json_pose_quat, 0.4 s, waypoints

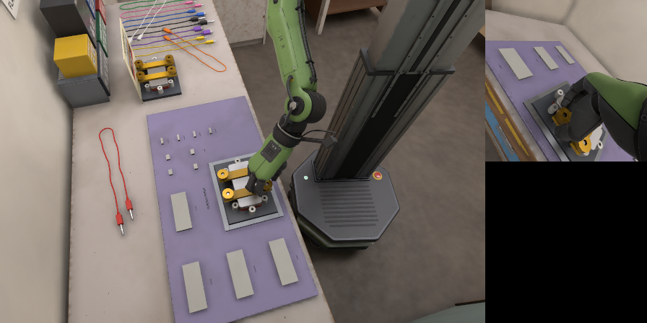R 279 -460 70, -1 1 -100, 63 -78 -1, 36, tips 15 21 125, 24 73 125, 6 72 125, -10 40 66. Base. Camera 603 -534 728, -51 2 -86, 3 100 1
{"arm": {"position": [0.279, -0.460, 0.070], "rotation": [0.005, -0.943, -0.332, 0.002], "gripper": 0.036, "thumb": [0.015, 0.021, 0.125], "index": [0.024, 0.073, 0.125], "middle": [0.006, 0.072, 0.125], "ring": [-0.010, 0.040, 0.066]}, "base": [0.000, 0.000, 0.000]}

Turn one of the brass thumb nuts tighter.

{"arm": {"position": [0.279, -0.458, 0.070], "rotation": [0.004, -0.943, -0.334, 0.003], "thumb": [0.015, 0.020, 0.125], "index": [0.024, 0.073, 0.126], "middle": [0.006, 0.073, 0.125]}}
